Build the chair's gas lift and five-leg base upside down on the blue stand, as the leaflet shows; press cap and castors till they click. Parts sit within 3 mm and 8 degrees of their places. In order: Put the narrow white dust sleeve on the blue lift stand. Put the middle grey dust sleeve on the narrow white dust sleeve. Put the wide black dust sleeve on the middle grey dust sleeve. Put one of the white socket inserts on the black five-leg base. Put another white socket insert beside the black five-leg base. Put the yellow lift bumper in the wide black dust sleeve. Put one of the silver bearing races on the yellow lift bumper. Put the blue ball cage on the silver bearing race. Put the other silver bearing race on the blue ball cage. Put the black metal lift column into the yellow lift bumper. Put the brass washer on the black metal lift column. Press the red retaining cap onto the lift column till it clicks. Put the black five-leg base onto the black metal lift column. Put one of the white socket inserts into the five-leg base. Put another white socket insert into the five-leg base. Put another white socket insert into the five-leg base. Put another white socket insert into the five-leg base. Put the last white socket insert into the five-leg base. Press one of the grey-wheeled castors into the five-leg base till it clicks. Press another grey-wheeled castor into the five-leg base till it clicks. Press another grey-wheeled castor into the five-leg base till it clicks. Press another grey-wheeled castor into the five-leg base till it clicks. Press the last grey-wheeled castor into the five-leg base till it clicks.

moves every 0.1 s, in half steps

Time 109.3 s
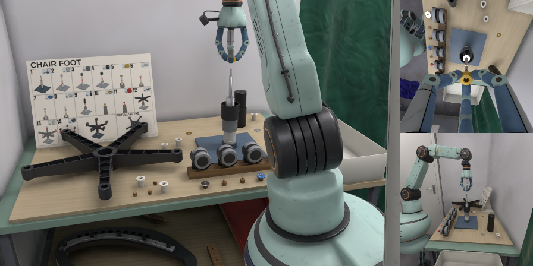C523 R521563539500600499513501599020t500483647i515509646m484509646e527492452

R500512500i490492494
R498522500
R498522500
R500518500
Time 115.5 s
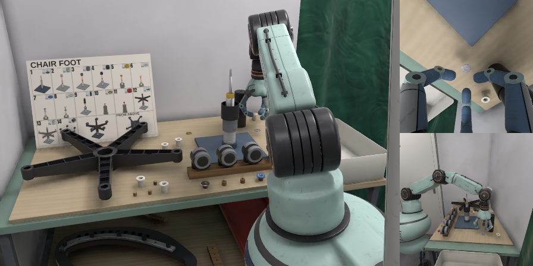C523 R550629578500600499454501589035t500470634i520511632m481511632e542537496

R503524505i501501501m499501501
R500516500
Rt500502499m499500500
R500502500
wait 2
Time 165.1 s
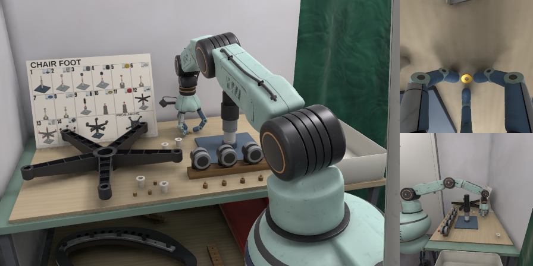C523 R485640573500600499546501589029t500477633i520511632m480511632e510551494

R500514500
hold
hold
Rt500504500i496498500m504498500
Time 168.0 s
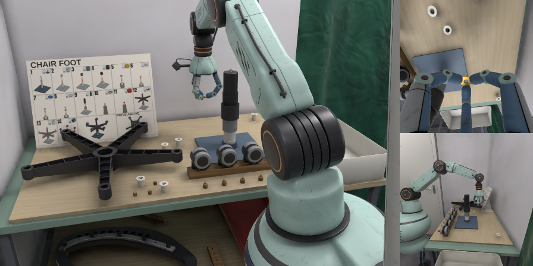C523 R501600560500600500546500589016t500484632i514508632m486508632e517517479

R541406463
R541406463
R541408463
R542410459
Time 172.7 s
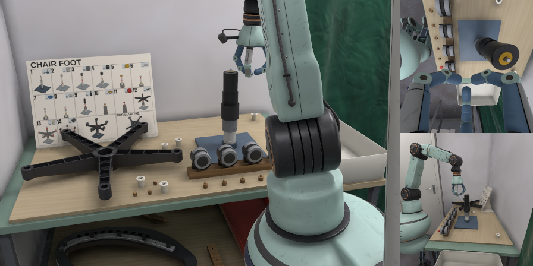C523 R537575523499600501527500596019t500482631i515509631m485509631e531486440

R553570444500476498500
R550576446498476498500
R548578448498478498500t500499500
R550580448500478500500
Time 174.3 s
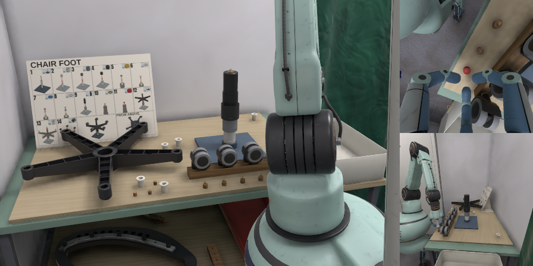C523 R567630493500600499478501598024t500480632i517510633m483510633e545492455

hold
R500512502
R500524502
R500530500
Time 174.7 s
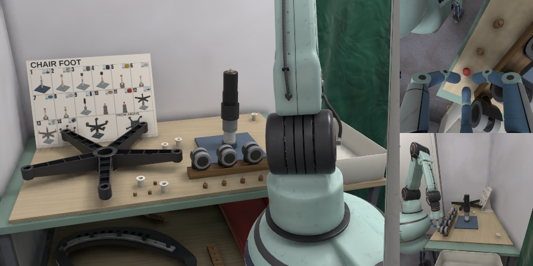C523 R567632493500600499478501598024t500480632i517510633m483510633e545493458

R500530500
R500528500
R500524500
R500518500
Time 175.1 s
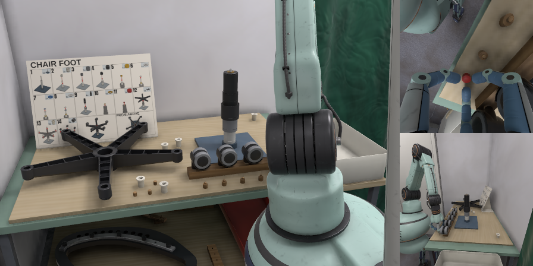C523 R567639493500600499478501598024t500480632i517510633m483510633e547497463

R500512500
R500506500
hold
hold
Rt500505500i496497500m504497500
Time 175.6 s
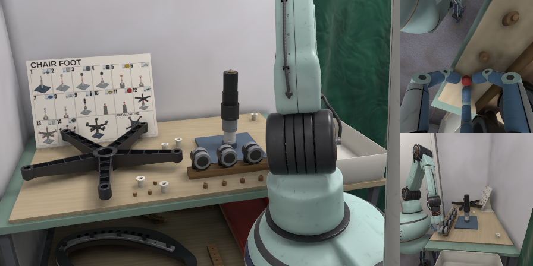C523 R567640493500600499478501598024t500480632i517510633m483510633e547498464

hold
Rt500505500i495497500m505497500
Rt500504500i495497500m505498500
Rt500499500i499500500m501500500
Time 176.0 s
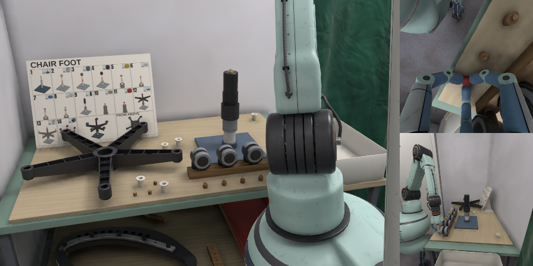C523 R567640493500600499478501598014t500485633i513507634m487507634e547498464

Rt500502498i496498496m504498496
Rt500505496i492496493m508495493
Rt500506496i490495493m509495493
Rt500504498i495497497m505497497
Ri494496497m506497497
Rt500505497i494496496m507496496
Ri493495496
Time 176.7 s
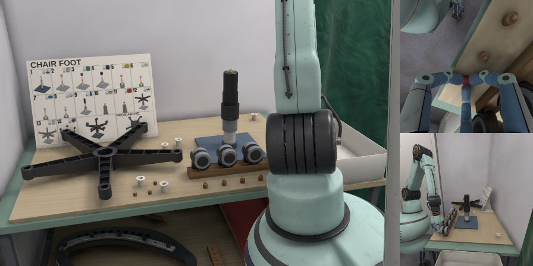C523 R567640493500600499478501598012t500485632i512507632m488507632e547498464

Ri492495495m508495495
R500498500t500506496i492495494m509495494
R498480500
R496458497
R487436496502500500500
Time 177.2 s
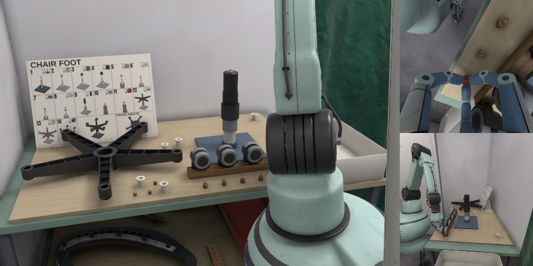C523 R566634493500600500478500598012t500485632i512507632m488506632e546495460

R474422497
R461416511502500500500
R456416529
R453418544
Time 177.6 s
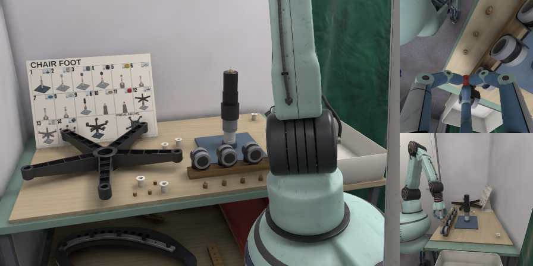C523 R558615497500600502478499598012t500485632i512507632m488506632e538487444

R452422554
R451422556
R450420554
R450420552
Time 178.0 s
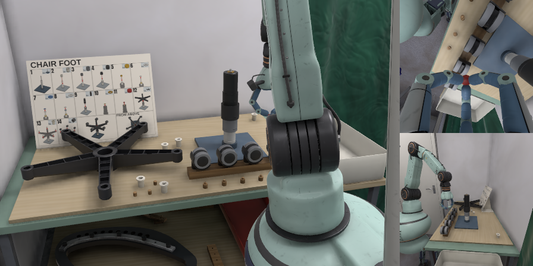C523 R547597509500600501478499598012t500485632i512507632m488506632e533485438

R452422554t500507495i492494494m509494494
R452424554498500502500
R452424554
R449426558
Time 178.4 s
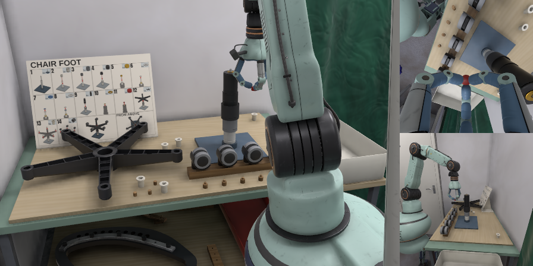C523 R536580521500600500478500598012t500485632i512506632m488506632e530486439

R451430558
R453436557500500500500
R456442553
R461454546
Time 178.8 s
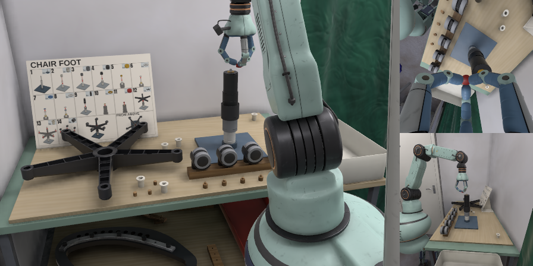C523 R525566533501600500478500598012t500485632i512506632m488506632e528489446

R468468541
R479492529
R487512518
R492512509
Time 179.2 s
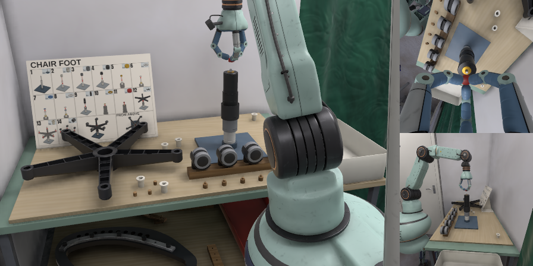C523 R521565539500600500478500598012t500485632i512506632m488506632e527492452

R498504502
hold
hold
hold
R500504500
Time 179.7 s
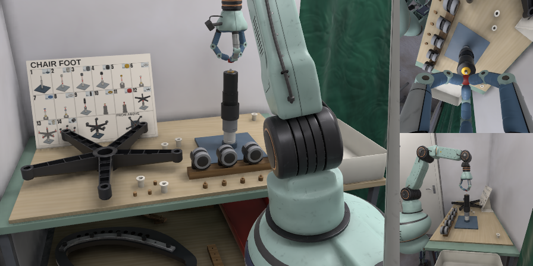C523 R521565539500600500478500598012t500485632i512506632m488506632e527492452

R500508500
R500510500
R500510500
R500510500i492493494m508493493
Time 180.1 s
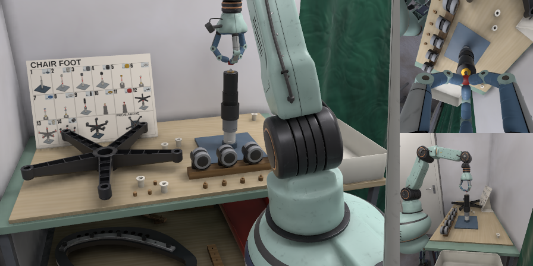C523 R521567539500600500478500598012t500485632i512506632m488506632e527492452

R500510500
R500510500
R500510500
R500510500
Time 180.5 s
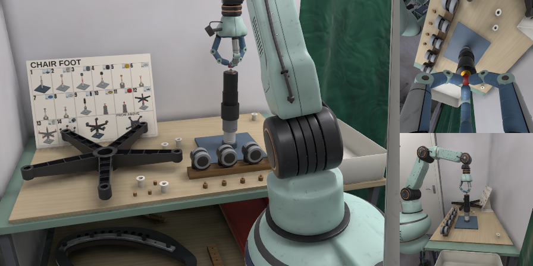C523 R521570539500600500478500598012t500485632i512506632m488506632e527492453

R500510500
R500510500
R500510500
hold
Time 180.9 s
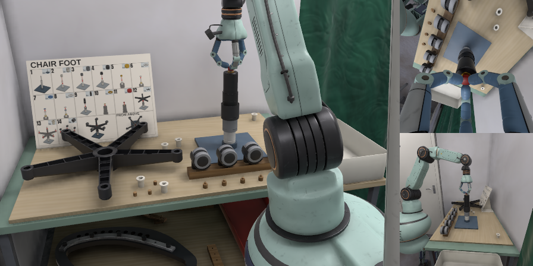C523 R521572539500600500478500598012t500485632i512506632m488506632e526493453

hold
hold
R500502498t500512491i488491490m513491489
R500506498t500515488i484488486m517489485
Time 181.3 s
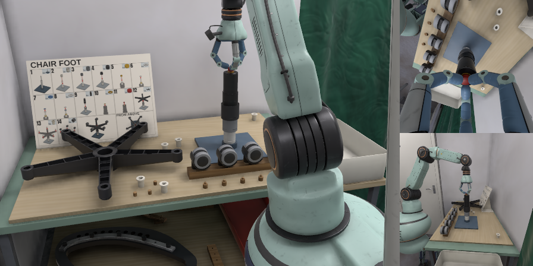C523 R521572539500600500478500598012t500485632i512506632m488506632e526493453

R500510500i484488485
R500514500m517488484
R500518500498500500500
R500520500
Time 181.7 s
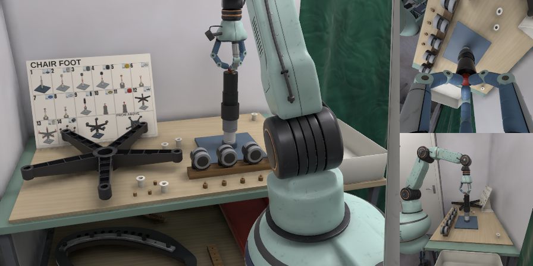C523 R521572539500600500478500598012t500485631i512506631m488506631e526493453

R500522500t500514491i481490484m519490484
hold
hold
R502522500t500518487i477487478m524487478
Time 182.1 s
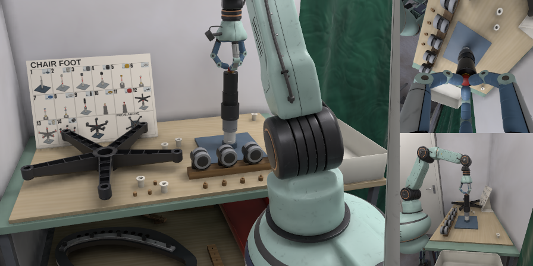C523 R521572538500600500478500598012t500485631i512507631m488506631e526493453

R502526500t500519486i476486476m525487476
R500528500t500520486
R500530500i475486476
hold
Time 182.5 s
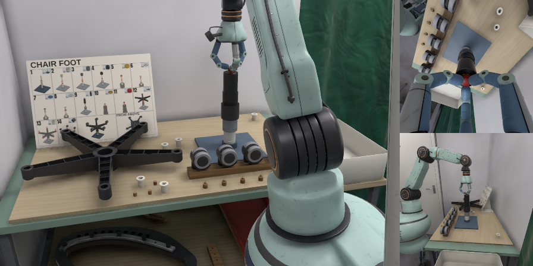C523 R521573538500600501478499598013t500485630i512507631m487507631e526493453

R502530500
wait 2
R502514500
R500500500t500515490i480488483m521489483
R500498500t500505497i492495495m508496495
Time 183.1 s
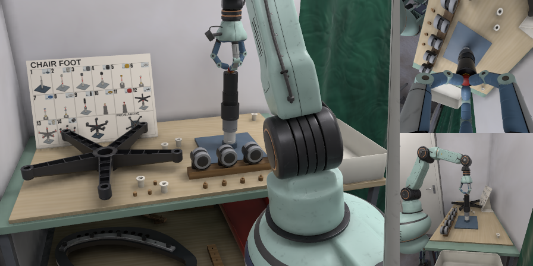C523 R521572538500600500478500598012t500485631i512507631m488506631e526493453

Rt500499499i500500499m500500499
Rt500496499i502502499m497502499
Ri503502499
Ri504502500m497502500
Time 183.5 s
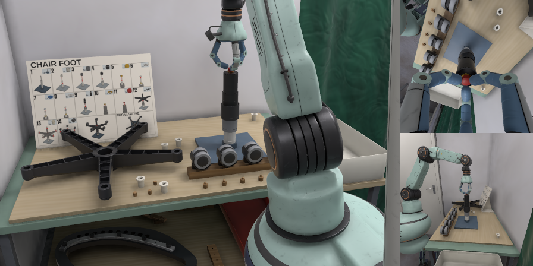C523 R521572538500600499478501598018t500482631i513508631m486508631e526493453

Rt500498501i504502501m497502501
Ri503501502m498502502
R500498500t500499502
R502494500m499501501
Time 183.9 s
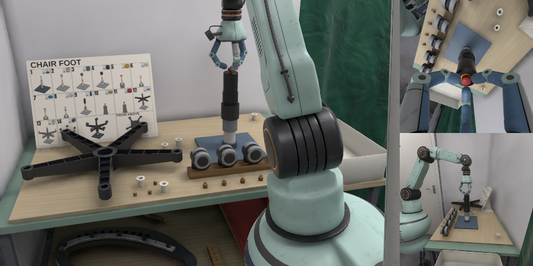C523 R521572538500600499478501598023t500480632i517510632m483510632e526493453

R502490500
R500486500
R500488500
R500492500
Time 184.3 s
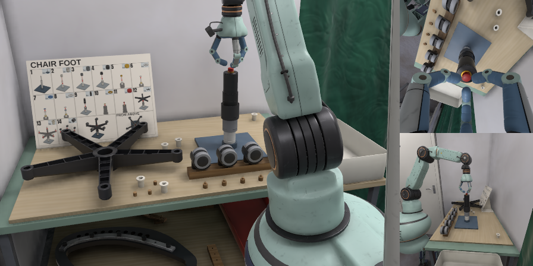C523 R521569538500600500478500598023t500480633i517510633m483510632e527492453

hold
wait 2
Rt500497502i503502502m498501502
Rt500484511i514508511m486508511
Rt500463517i533519517m467519517
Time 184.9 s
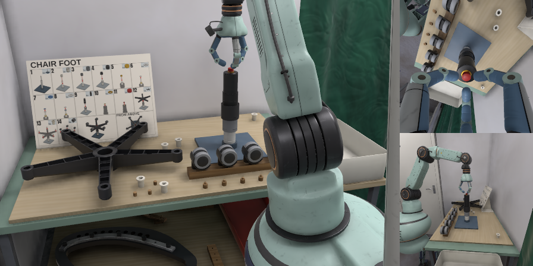C523 R521569539500600500478501598040t500471640i524514639m476514639e527492453

Rt500448512i546527512m454527512
Rt500458503i541524503m459524503
Rt500472497
hold
